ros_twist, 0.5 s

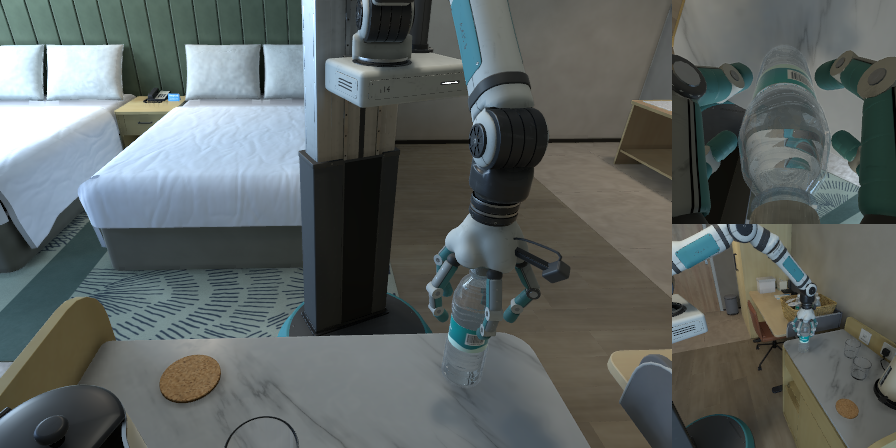R 684 -181 954, 0 0 -100, -69 -72 0, 83, tips 0 -50 147, 47 -16 147, 30 40 147, -29 40 147, -47 -15 146. Camera 1043 -572 1362, -79 37 -48, 42 91 0

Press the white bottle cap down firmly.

twist: {linear: {x: 0.000, y: 0.000, z: -0.008}, angular: {x: 0.00, y: 0.00, z: 0.09}}
gripper: {position: 0.084}
thumb: {thumb_x: 0.000, thumb_y: 0.000, thumb_z: 0.000}
index: {index_x: 0.000, index_y: 0.000, index_z: 0.000}
middle: {middle_x: 0.000, middle_y: 0.000, middle_z: 0.000}
ring: {ring_x: 0.000, ring_y: 0.000, ring_z: 0.000}
little: {little_x: 0.000, little_y: 0.000, little_z: 0.000}
